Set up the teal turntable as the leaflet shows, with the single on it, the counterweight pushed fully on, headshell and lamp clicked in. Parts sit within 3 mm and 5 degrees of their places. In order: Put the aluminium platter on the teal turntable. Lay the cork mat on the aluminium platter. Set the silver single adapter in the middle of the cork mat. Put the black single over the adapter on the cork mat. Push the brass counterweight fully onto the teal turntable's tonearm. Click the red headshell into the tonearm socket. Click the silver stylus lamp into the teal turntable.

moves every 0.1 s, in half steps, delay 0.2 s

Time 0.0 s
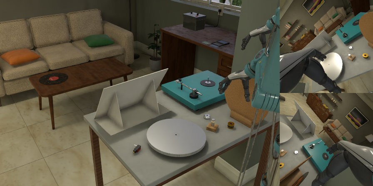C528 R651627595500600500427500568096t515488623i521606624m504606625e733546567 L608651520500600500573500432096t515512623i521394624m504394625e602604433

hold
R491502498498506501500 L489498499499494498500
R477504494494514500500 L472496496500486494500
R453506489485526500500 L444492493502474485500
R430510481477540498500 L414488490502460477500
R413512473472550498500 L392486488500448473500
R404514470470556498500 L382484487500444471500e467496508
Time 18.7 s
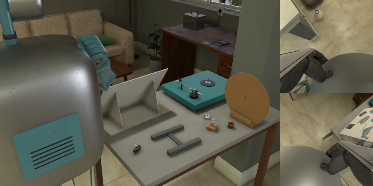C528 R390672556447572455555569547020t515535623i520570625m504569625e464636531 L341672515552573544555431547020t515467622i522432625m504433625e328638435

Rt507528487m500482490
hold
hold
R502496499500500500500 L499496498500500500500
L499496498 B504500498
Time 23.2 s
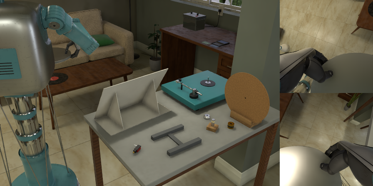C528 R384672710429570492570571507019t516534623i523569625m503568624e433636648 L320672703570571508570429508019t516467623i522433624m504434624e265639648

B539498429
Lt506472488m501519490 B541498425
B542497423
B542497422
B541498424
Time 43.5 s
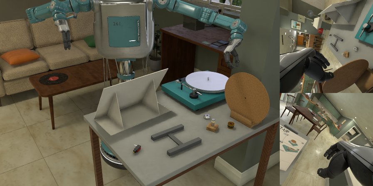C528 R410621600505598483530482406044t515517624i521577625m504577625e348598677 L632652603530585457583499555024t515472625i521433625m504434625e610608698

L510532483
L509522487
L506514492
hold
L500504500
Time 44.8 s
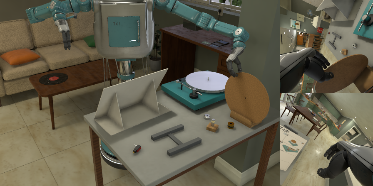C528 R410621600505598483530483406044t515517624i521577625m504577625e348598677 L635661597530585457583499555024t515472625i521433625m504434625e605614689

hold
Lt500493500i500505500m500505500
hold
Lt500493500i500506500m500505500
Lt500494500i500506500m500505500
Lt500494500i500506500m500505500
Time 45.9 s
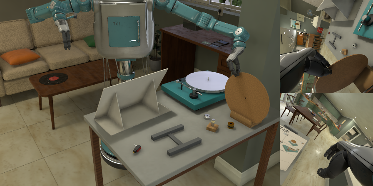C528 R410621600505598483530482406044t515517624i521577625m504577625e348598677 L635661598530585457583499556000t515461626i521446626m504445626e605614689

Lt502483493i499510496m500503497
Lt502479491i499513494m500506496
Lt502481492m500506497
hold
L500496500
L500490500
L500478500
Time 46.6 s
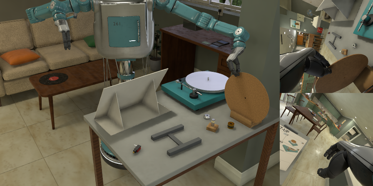C528 R410621600505598483530483406044t515517624i521577625m504577625e348598677 L635661598530585457583499556000t515458624i521446626m504445625e605614689

L500464500
L498450499499502498500
L496438499
L485438498497508497500
L468448497496516493500
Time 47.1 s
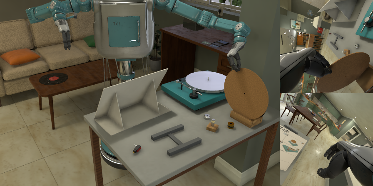C528 R411621600505598483530483406044t515517624i521577625m504577625e348598677 L635652597531585456584498555000t515458624i521446625m504445625e607611690

L448462494492524488500e510484520
L433474492491532484500e508488521
L425484493488536481500
L426488490487536477500
L431488491486536473500
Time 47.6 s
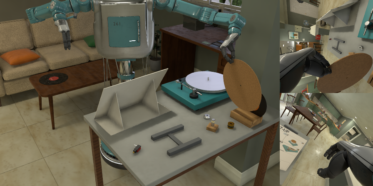C528 R410621600505598483530483406044t515517624i521577625m504577625e348598677 L621641595529577444593490535000t515458624i521446625m504445625e610606695

L436488494485534471500
L441490496487530468500
L445492497486528467500
L451492497484528465500
L458494498484524465500
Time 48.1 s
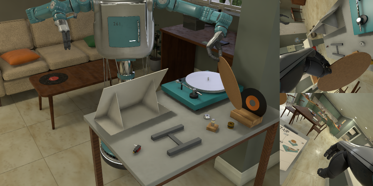C528 R410621600505598483530483406044t515517624i521577625m504577625e348598677 L604637593530561426594466510000t515458624i521446625m504445625e611605698

L462494499483522463500
L467496501483520463500
L474498503483516461500
L478500504482514459500
L483500505482512459500
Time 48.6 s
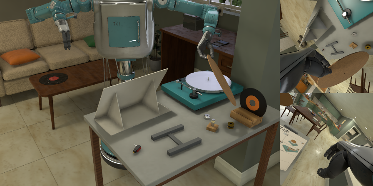C528 R410621600505598483530483406044t515517624i521577625m504577625e348598677 L594635593531538413578437500000t515459624i521447625m504445625e612602702

L487500506482510459500
L494502508480506460500
L497506511479504458500
L502508514479500458500
L507510517479496458500
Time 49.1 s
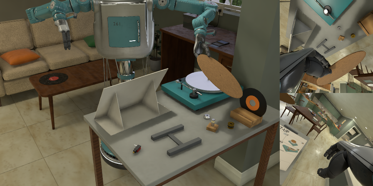C528 R410621600505598483530483406044t515517624i521577625m504577625e348598677 L592635594533513407552415507000t515459625i521447625m504445625e612599704

L512516526482492459500
L514520535483484461500
L514528548486476467500
L509534560490468474500
L503538568495464483500
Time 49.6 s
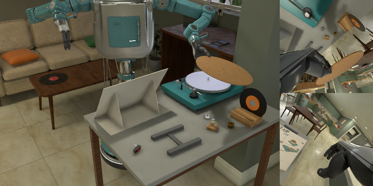C528 R411621600505598483530483406044t515517624i521577625m504577625e348598677 L595639603542483411515404525000t515459625i521447625m504445625e609611711

L496542572500462492500
L490546574506462498500
L484546575509462502500
L482546574509464504500
L479546573508464506500
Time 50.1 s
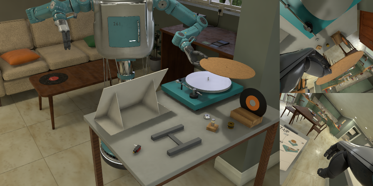C528 R410621600505598483530483406044t515517624i521577625m504577625e348598677 L595650622567481429499403525000t515459625i521447625m504445625e599629718

L479544573509466508500
L478544573510466507500
L478546573510468505500
L479546573510468505500
L479544573510468505500
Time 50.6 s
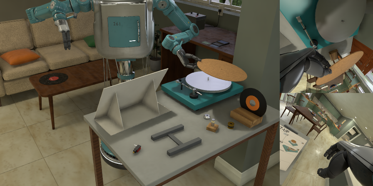C528 R410621600505598483530483406044t515517624i521577625m504577625e348598677 L590662643587491451499401516000t515459625i521447625m504445625e586641724

L479544573509470504500e436532537
L479544573509470504500e411534553
L479546573509470504500e396530559
L481544570509472504500e395522555
L482542568509474502500e407512546
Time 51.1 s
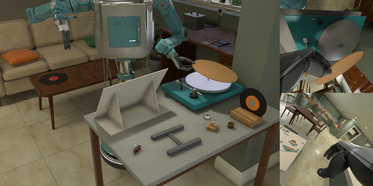C528 R411621600505598483530482406044t515517624i521577625m504577625e348598677 L585673661597498474500400507000t515459625i521447625m504445625e573648732

L486536558509478502500e428504533
L489526543506484500500e452500520
L495514524504490499500
L496506509
hold
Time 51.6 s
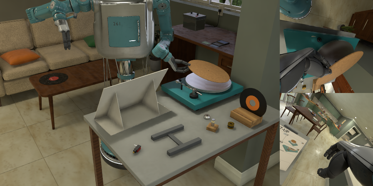C528 R410621600505598483530482406044t515517624i521577625m504577625e348598677 L582683677600501493501400500000t515459625i521447625m504445625e552650743

L500500500
hold
L502502501500502500500
L501508504498506501500
L503518510496512501500
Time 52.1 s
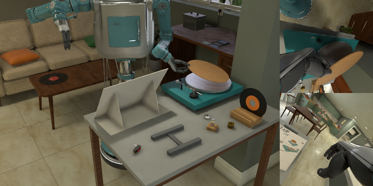C528 R410621600505598483530483406044t515517624i521577625m504577625e348598677 L582683677600501494501400500000t515459625i521447625m504445625e551650744

L504526513496516499500
L504530513496516499500
L503530510498512501500
L502528506
L501526502500502500500
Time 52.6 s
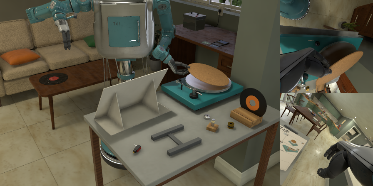C528 R411621600505598483530482406044t515517624i521577625m504577625e348598677 L582689680599501483501400503000t515459625i521447625m504445625e555646749

L500520500
L499514498
L499508498
hold
hold
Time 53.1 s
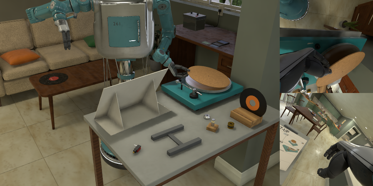C528 R410621600505598483530483406044t515517624i521577625m504577625e348598677 L583694680598501481501400503000t515459625i521447625m504445625e555646749

hold
L501502502
L501504502501500502500
L501506502500500506500
L500510500500500508500
L500512500501500512500
L500512500503502516500
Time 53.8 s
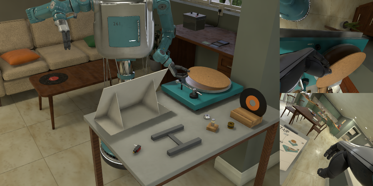C528 R410621600505598483530483406044t515517624i521577625m504577625e348598677 L583696680598504482504400503000t515459625i521447625m504445625e555646749

L498510501505502524500
L501508502507500531500t503480492m501507497
L500508500508500535500
L502506499506500536500
L502504499504500528500
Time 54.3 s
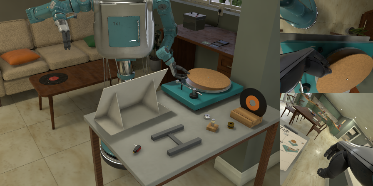C528 R410621600505598483530482406044t515517624i521577625m504577625e348598677 L582700680594528482528404498000t515458624i521446625m505445625e560644751

L500502500503500518500
L500502500503500510500
hold
hold
hold
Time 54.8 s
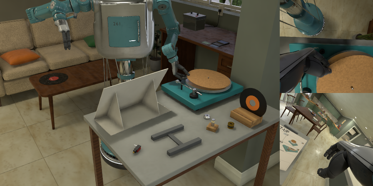C528 R410621600505598483530483406044t515517624i521577625m504577625e348598677 L582701680589542483542409496000t515458624i521446626m505445626e563642751

hold
Lt503482493m500508496
L498500501
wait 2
L502498499502498506500t501491497i499507498m500504498
L504496499506496513500t500499500i500501500m500501500
L510492497509496522500t500501500i500499500m500499500
L513492496509496533500t500502500m500499500
L513494496509496539500t500502499i500499499m500498499
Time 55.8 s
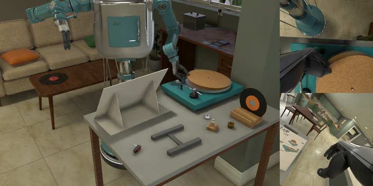C528 R410621600505598483530482406044t515517624i521577625m504577625e348598677 L582701680586548485548412494000t515459625i521444626m505444626e565642750

L512498497508498541500t500502499i500498499m500498499
L510502497506498542500t500510500i500492499m500491499e524494489
L510504497506498542500t501513500i500490499m500491500e519498488
L504504499504500536500i500491499m500494500
L500504500503500526500t500504500m499500500
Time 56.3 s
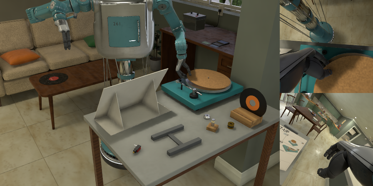C528 R411621600505598483530482406044t515517624i521577625m504577625e348598677 L584701680567574491573432490010t515464624i521440625m505439625e571640747

L492502500503500516500t500499500i500500501
L488498501500500508500i500503501
L482488503502500506500t500499500
L480474504502500506500
L480456502500500508500i500501500
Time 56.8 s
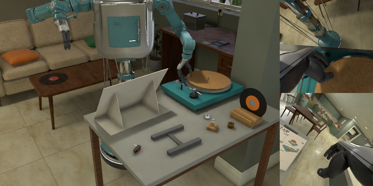C528 R410621600505598483530483406044t515517624i521577625m504577625e348598677 L582702680549587493586450488023t515472624i521433626m504435625e574640746

L482446503501500510500
L488452501502500508500
L494464502502500506500
L498480501
hold
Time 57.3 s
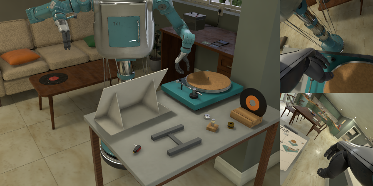C528 R410621600505598483530482406044t515517624i521577625m504577625e348598677 L578691681543590494589456488022t515472624i521434626m504435625e576638746

Le508494498
hold
hold
L510500485499492502500t500503500i500497500m500497500
L522498467497484503500t500509500i500491500m500491500
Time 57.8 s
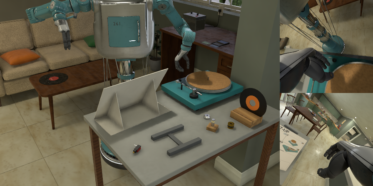C528 R411621600505598483530482406044t515517624i521577625m504577625e348598677 L577689681542590494590457488022t515472624i521434626m504435625e577637746

L540498443495472504500t500514500i500486500m500486500
L554498422491460505500t500512500i500488500m500488500
L564498406489452505500e509532422
L565500400490448507500e505530415
L562504399488442508500e504524413
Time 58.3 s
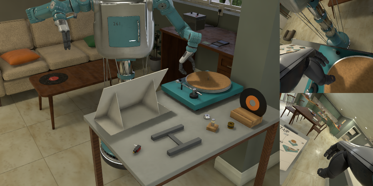C528 R410621600505598483530483406044t515517624i521577625m504577625e348598677 L585688670540592499591460507048t515484624i521421626m504422625e579641737

L560506397487440506500t500501500e500520415
L557510396485438506500
L553512395485434506500
L546516399485432506500
L539520403485432506500
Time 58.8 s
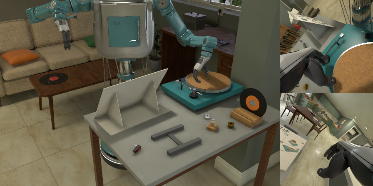C528 R410621600505598483530483406044t515517624i521577625m504577625e348598677 L601690643531595508577470556053t515487624i521419626m504419625e580647714

L531524408485432506500
L524528412485432506500
L515532416483430507500
L507536423483430507500e448512442
L496540430485432506500
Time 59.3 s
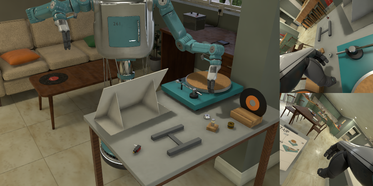C528 R411621600505598483530483406044t515517624i521577625m504577625e348598677 L611696616515598512524485596054t515488624i521419626m504419625e573649690

L489544434485432506500
L483546442485434506500
L477544450487438506500e457502467
L479534464490452503500e476500482
L485524477494470500500e490500493
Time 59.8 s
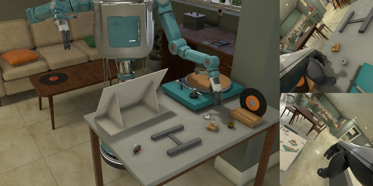C528 R410621600505598483530483406044t515517624i521577625m504577625e348598677 L609707598501600504464497593054t515488624i521419626m504419625e560650677

L491514490496486499500e495500497
hold
hold
L501500502500500500500
L500502500
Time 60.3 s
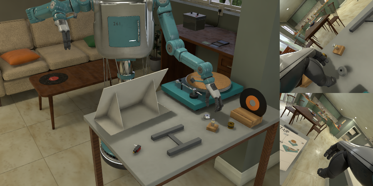C528 R411621600505598483530482406044t515517624i521577625m504577625e348598677 L606711594500600500447500585054t515488624i521419626m504419625e559650676

L495506497
L488514495e502500501
L479524494500498500500e502500501
L473534493e497500497
L475538493
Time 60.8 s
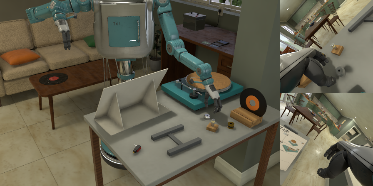C528 R410621600505598483530483406044t515517624i521577625m504577625e348598677 L604713593500600500447500585054t515488624i521419626m504419625e559650676

L481538493
L491534496
L498530499
L500522500
L500514500
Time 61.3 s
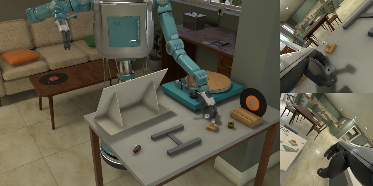C528 R410621600505598483530483406044t515517624i521577625m504577625e348598677 L599724592500600500446500584054t515488624i521419626m504419625e559649673

hold
hold
hold
Lt500497500i500503500m500503500
Lt500491500i500508500m500508500
Lt500488500i500512500m500512500
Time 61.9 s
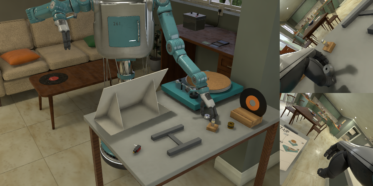C528 R410621600505598483530482406044t515517624i521577625m504577625e348598677 L599725591500600500446500584053t515488624i521419625m504419625e559648672

Lt500489500i500512500m500512500
Lt500490500i500506500m500505500
Lt500502500i500506500m500499500
L500504500t500495499i499505499m501503499
Lt501488497i499509497m501506498
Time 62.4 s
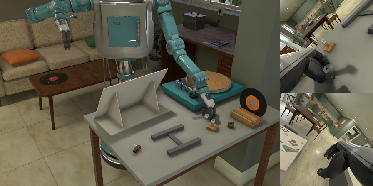C528 R410621600505598483530482406044t515517624i521577625m504577625e348598677 L599725591500600500446500584032t515477625i522430626m504430626e559648672

Lt502481495i499511496m500507498
Lm500506498
L500502500t501481495i500511497m500507498
L500494500i500512497
L500480500
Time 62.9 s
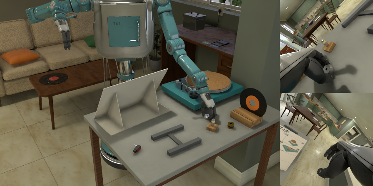C528 R410621600505598483530482406044t515517624i521577625m504577625e348598677 L599725592500600500446500584030t515476624i521432625m504432625e559648672

L507460502
L519444509500502500500
L540440524500504500500
L559442537500506500500
L572446554500506500500
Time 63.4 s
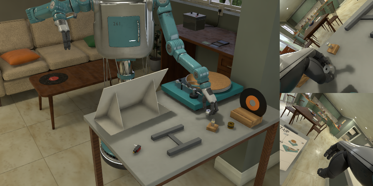C528 R410621600505598483530482406044t515517624i521577625m504577625e348598677 L602716593500600500447500585029t515476624i522432625m504432625e559650676

L577450565500508500500
L572454577500508500500
L564458585500508500500
L554464593501510502500
L544468600501510502500
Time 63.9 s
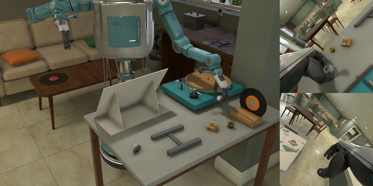C528 R411621600505598483530482406044t515517624i521577625m504577625e348598677 L620703610500600500452500588029t515476624i522432625m504432625e570651690

L531474606500508500500e513500588
L520478611500508500500e502500591
L506484615502508501500e492496594
L498488615502508499500
L487496614500508500500
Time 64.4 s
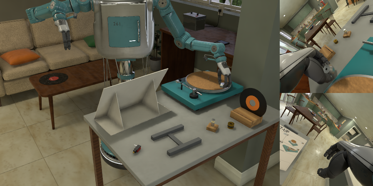C528 R410621600505598483530483406044t515517624i521577625m504577625e348598677 L629695637500600500460501592029t515476624i522432625m504432625e576650713

L480498612501508502500t503481495
L475500607501506502500
L473504600501506502500
L476506576
L483504549
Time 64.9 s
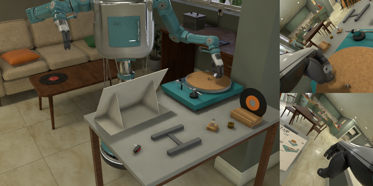C528 R410621600505598483530482406044t515517624i521577625m504577625e348598677 L624694669500600500467500594029t516476624i522432625m504432625e567646742

L492502523
hold
hold
hold
L496502499502502499500
L491504498501502498500
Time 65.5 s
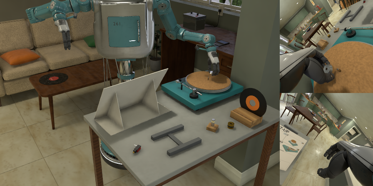C528 R411621600505598483530483406044t515517624i521577625m504577625e348598677 L622695676500600500467500595029t516476624i522432625m504432625e563645747

L485508498
L480512497499500498500
L480514495499500498500
L482514497501500498500
L489512497
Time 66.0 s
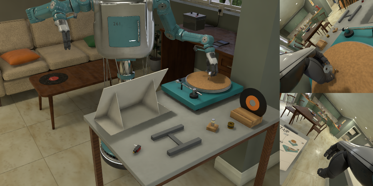C528 R410621600505598483530483406044t515517624i521577625m504577625e348598677 L618697675501600500468500595029t516476624i522432625m504432625e560646747

L494512500499500498500
L498516501
L500518500
L500518500
L500516500t501482495m501507498e493508492
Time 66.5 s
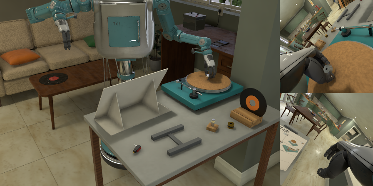C528 R410621600505598483530482406044t515517624i521577625m504577625e348598677 L616700675503600501468500595029t516476624i522432625m504432625e558647747

L500514500
L500510500
hold
hold
Lt500491498i499506499m500503499
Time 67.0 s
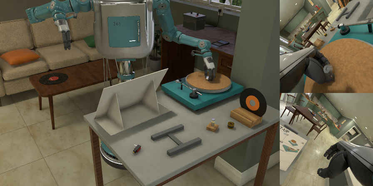C528 R410621600505598483530483406044t515517624i521577625m504577625e348598677 L616704675503600500468500595029t516476624i522433625m504432625e557648745

Lt500501500i500501500m500501500
Li500499500m500499500
Lt500501500i500498500m500498500
Lt500501500i500497500m500497500
Lt500502500i500497500m500497500
Lt500507500i500491500m500493500
Lt500508500i499490500
Lt500507500i499491500
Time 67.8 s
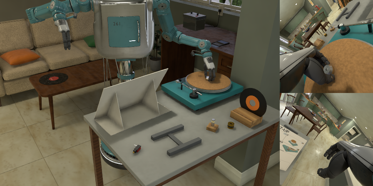C528 R410621600505598483530483406044t515517624i521577625m504577625e348598677 L616704675503600500468500595036t516479624i522430625m504428625e557648745

Lt500505500i499494500m500498500
L500498500
L500490500t500501500
L502474499t500498500
L502456499t500491500i500505500m500502500
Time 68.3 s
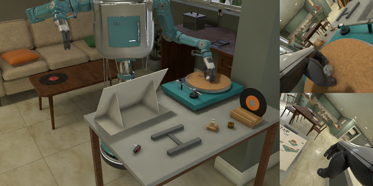C528 R410621600505598483530483406044t515517624i521577625m504577625e348598677 L616704675503600500468500595052t515488624i521419625m504423625e557648745

L507446494499506496500t500497500i500502500m501500500
L514444483497514488500t500497500i500502500m500501500
L527454469496526478500t500501500i500501500m500499500
L540468457493538469500
L548480451491544463500
